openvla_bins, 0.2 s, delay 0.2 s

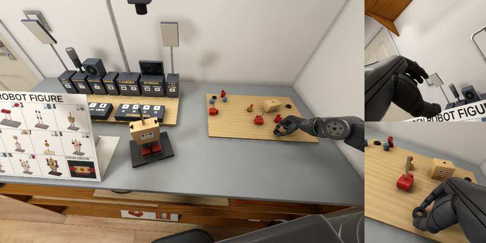R 404 39 616, -41 55 73, 19 -73 66, 12, tips 13 21 105, 13 53 106, 5 36 58, -8 34 52, -18 33 47. L -441 -67 288, 1 -20 98, 26 95 19, 50, tips 13 -8 104, 17 -71 106, 3 -70 105, -11 -71 102, -23 -72 92. Base. Head -12 48. Camera 1353, 0 -67 -74

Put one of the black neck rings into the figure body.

94 120 114 128 123 121 1 128 129 127 128 128 128 128 128 128 128 128 128 128 128 128 128 128 128 128 128 128 157 128 128 128 128 128 128 128 128 128 128 128 128 128 128 128 128 128 128 128 128
